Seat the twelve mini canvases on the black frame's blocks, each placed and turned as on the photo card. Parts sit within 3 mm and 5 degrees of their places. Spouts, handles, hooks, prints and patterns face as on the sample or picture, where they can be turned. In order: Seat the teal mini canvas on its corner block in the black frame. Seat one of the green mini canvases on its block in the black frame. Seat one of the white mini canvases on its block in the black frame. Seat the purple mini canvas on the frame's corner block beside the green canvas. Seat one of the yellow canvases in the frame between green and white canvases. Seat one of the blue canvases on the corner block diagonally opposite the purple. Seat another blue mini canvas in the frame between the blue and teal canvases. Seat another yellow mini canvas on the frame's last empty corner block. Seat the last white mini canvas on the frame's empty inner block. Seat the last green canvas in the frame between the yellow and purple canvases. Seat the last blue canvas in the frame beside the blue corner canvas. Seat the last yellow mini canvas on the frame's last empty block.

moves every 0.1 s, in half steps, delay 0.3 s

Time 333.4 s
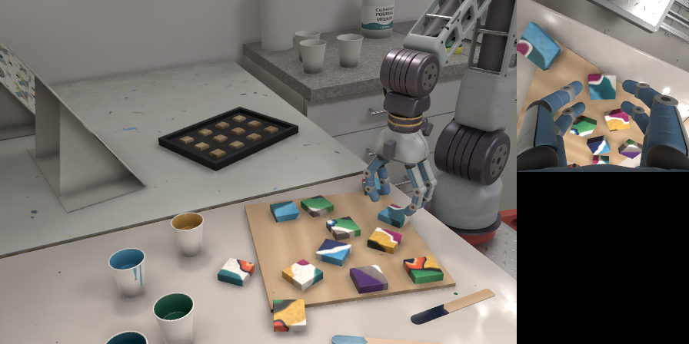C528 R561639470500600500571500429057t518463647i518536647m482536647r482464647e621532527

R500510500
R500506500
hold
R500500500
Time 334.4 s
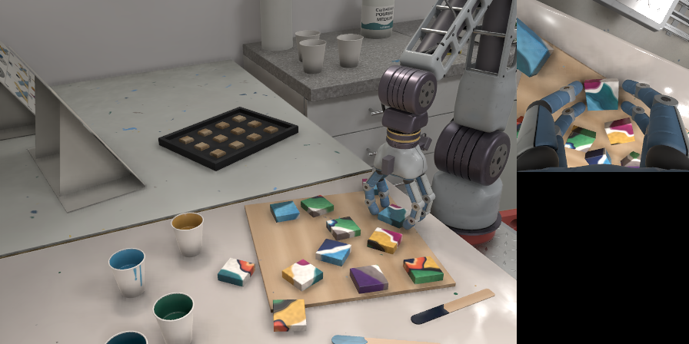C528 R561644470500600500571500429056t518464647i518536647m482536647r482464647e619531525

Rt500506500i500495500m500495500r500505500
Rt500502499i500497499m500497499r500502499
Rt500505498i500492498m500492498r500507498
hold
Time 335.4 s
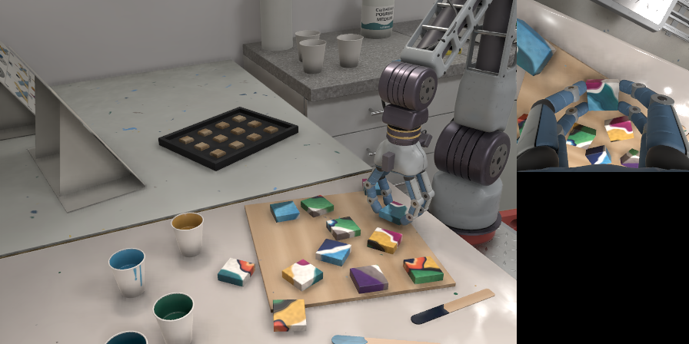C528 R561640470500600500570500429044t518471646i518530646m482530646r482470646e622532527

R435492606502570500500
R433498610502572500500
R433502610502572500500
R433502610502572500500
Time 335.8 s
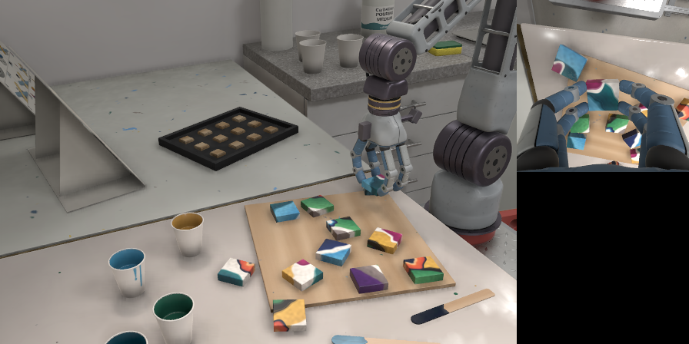C528 R551633487501600499539499408044t518471646i518530646m482530646r482470646e628532526

R433502610502572502500
R433502610504572500500
R435502610504572500500
R433502610502572500500
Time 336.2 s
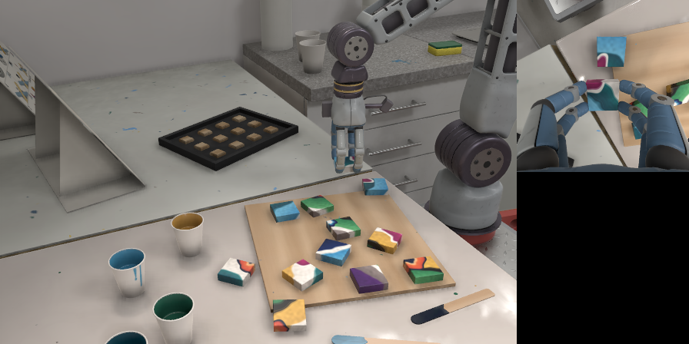C528 R537633509501600499488499401044t518471646i518530646m482530646r482470646e621531520

R433502610502572502500
R433502610502570500500
R433502610502570500500
R433502610502572500500
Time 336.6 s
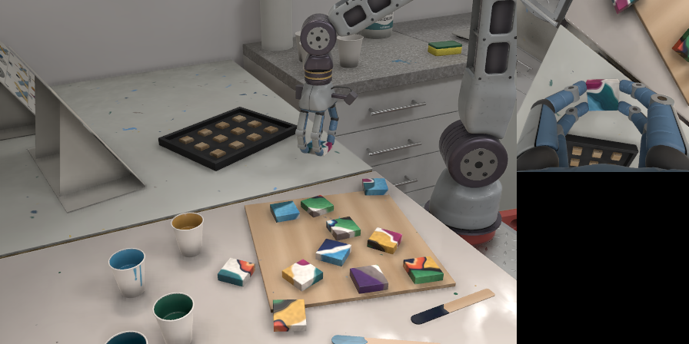C528 R523633531501600499441500419044t518471646i518530646m482530646r482470646e606531520

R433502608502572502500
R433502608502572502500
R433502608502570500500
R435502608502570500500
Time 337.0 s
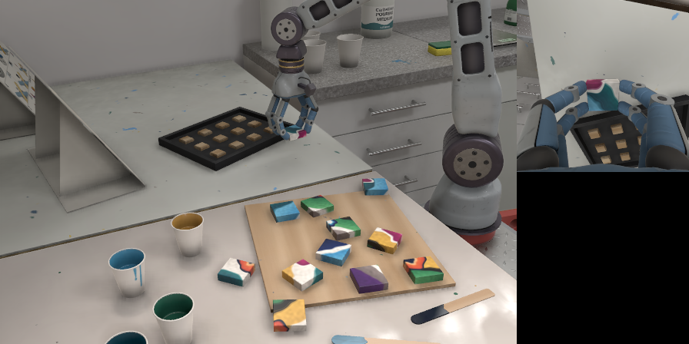C528 R509633554501600499409500458044t518471646i518530646m482530646r482470646e590534527

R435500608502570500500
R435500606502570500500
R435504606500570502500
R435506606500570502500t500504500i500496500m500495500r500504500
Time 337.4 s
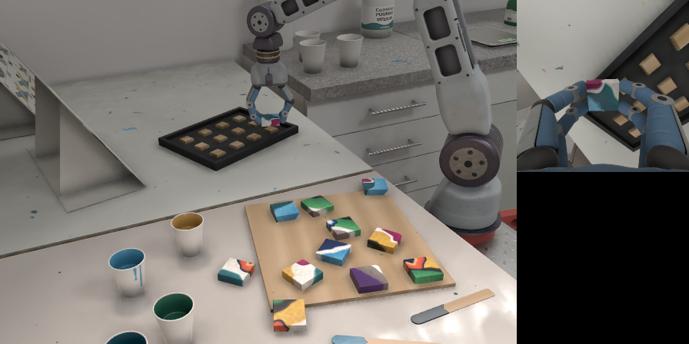C528 R496633576501600500400501508044t518471646i518530646m482530646r482470646e574540539

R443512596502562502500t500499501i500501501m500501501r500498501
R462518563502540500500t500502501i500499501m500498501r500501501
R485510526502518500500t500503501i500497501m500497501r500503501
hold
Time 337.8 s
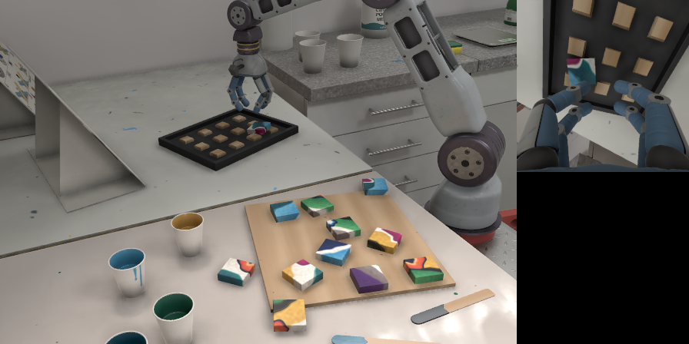C528 R482633598500600499417501555031t518476646i518523645m482523646r482476645e559552553

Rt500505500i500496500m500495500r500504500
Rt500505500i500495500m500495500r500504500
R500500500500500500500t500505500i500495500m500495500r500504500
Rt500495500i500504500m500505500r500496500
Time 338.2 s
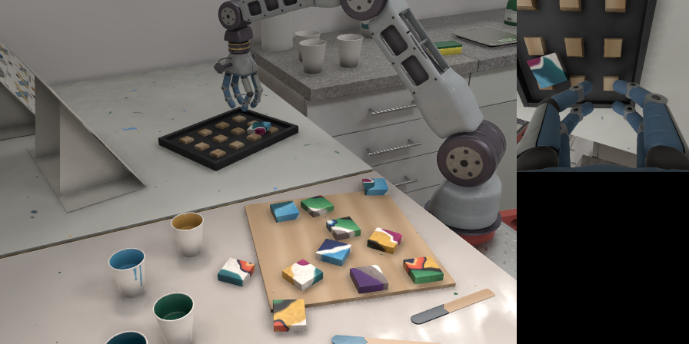C528 R479635604501600500425500566027t518479647i518521646m482521647r482478646e557554555

Rt500490500i500509500m500510500r500492500
Rt500487500i500513500m500513500r500488500
Rt500488500i500513500m500512500r500488500
Rt500490500i500511500m500511500r500489500
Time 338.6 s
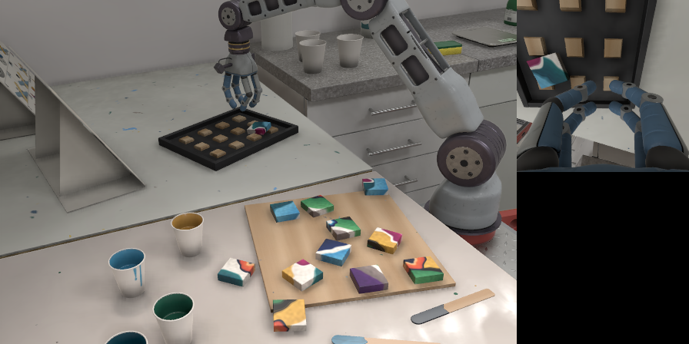C528 R479635604501600500425500566024t518480647i518520646m482520647r482480646e557554555

hold
hold
hold
hold
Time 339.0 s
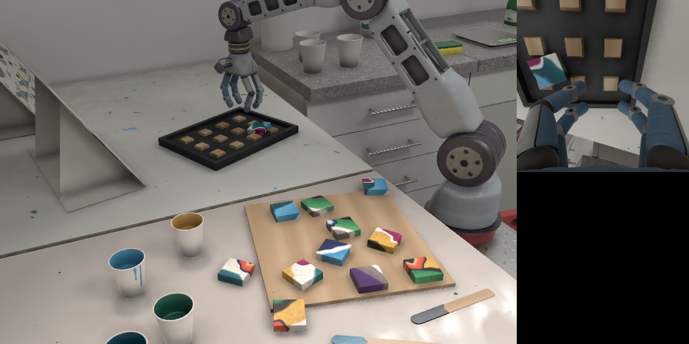C528 R479635604501600500425500566053t518465647i518534647m482534647r482466646e557554555

hold
R506500484500496496500
R515502466500488492500
R526502435500478486500
R535504415501472482500
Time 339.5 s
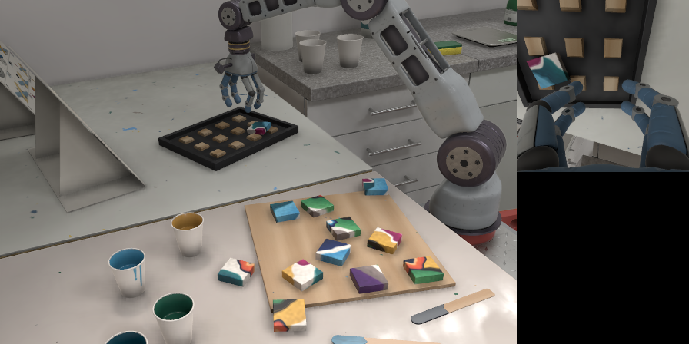C528 R479635603501600500424501565056t518464647i518536646m482536647r482464646e557554554

R535504413501474482500
R530502433500478484500
R517502459
R509502480498496496500
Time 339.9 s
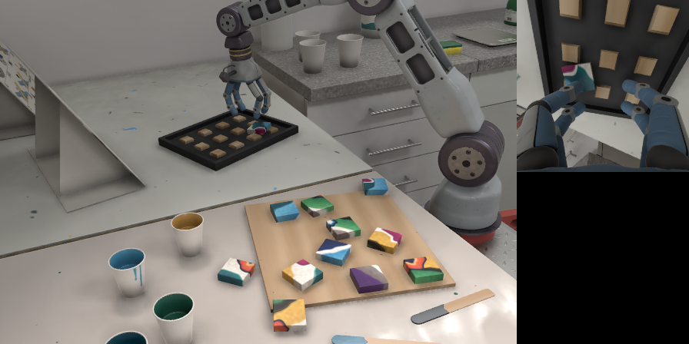C528 R486636588512599502415509551056t518464647i518536646m482536647r482464646e560549546

R504500492
hold
hold
hold
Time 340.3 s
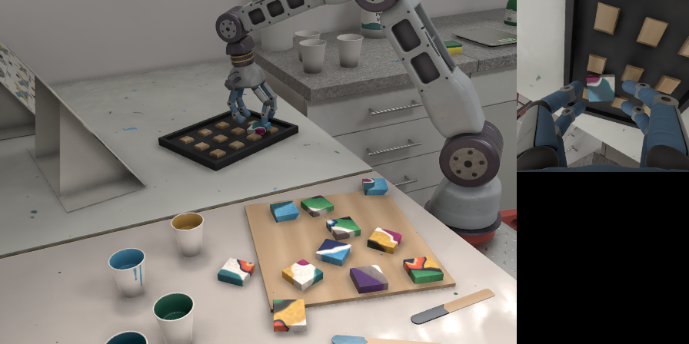C528 R489636582516599502412513546056t518464647i518536646m482536647r482464646e561547543

hold
R504516502
R506532502
R506532502
R504522500
R502514500
